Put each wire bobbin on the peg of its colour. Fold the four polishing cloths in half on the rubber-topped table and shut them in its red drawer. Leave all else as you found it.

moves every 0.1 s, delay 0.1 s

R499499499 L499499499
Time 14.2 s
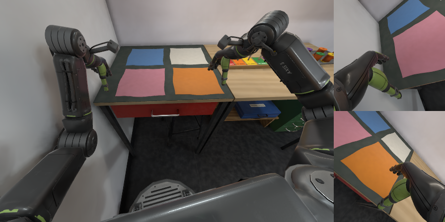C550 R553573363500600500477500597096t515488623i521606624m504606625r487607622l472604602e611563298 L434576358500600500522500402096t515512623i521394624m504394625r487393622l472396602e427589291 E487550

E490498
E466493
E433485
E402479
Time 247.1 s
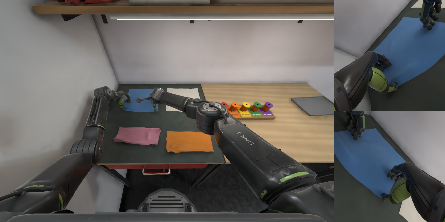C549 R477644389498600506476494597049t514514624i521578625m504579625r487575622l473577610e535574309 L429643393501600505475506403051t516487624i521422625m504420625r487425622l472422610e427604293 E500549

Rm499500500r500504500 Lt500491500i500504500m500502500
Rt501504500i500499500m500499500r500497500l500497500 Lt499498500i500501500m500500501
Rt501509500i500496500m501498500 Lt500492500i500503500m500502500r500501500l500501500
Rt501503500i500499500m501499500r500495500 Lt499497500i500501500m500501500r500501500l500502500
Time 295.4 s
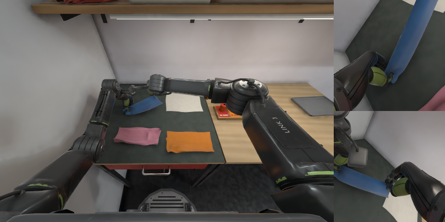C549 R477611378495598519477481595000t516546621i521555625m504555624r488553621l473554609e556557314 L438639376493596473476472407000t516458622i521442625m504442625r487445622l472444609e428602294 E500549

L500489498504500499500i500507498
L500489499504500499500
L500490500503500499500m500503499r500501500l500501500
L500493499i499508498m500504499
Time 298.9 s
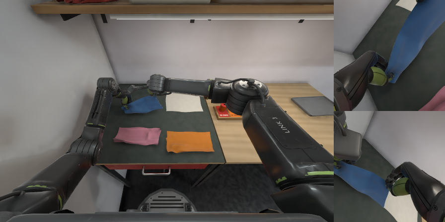C549 R477610378495598519477481595000t516547621i521555625m504555625r488552621l473554610e556557314 L438633377495598480475480405000t516458623i521443625m504444625r487449622l472447609e426603292 E500549

Ri500494498
hold
L501498499501500500500
L501496499
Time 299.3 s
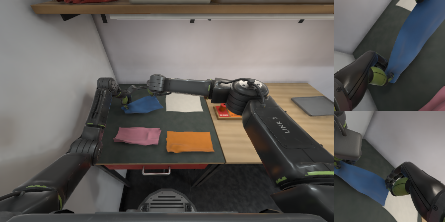C549 R477610378495598519477481595000t516547621i521556625m504555625r488552621l473553609e556557314 L438633377495598481475480405000t516458623i521443625m504444625r487449622l472447609e426603292 E500549

L499493498502500499500
R501498499 L498489498504500499500
R501497499 L497487499506500499500
R501496498 L497485499506500499500
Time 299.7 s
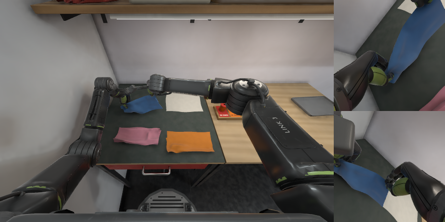C549 R477610378495598519477481595000t516547621i521555625m504555625r488552621l473553609e556557314 L437630377496599485475485404000t516458623i521443625m504444625r487449622l472447609e425604291 E500549

L497485499506500498500
R501497499 L497485499506500498500
R501497499 L497485499506500499500
R501497499 L497484499506500499500
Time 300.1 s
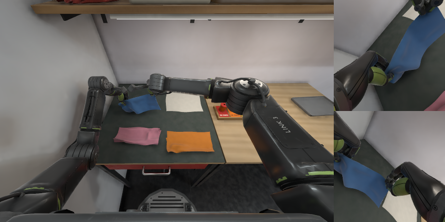C549 R477609378495598519477481595000t516547621i521555625m504555625r488552621l473553609e556556314 L435624377499600495475494403000t516458623i521443625m504444625r487449622l472447609e423606289 E500549

R501496499499500500500 L498485499505500498500
R501494499498500499500 L499485499504500499500
R501493499497500499500 L499485499504500499500
R501493499497500500500 L499485499504500499500
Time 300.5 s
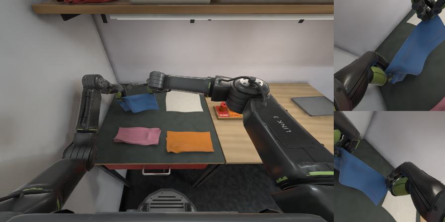C549 R477608378496599517477483596000t516547621i521556625m504555625r488552621l473553609e556555314 L434618377500600502475502403000t516458623i521443625m504444625r487449622l472447609e421606288 E500549

R501493499497500500500 L499486499503500499500
R501493499498499499500 L499486499503500500500
R501493499498500499500 L499486499503500500500
R501494499498500499500 L499487499502500499500
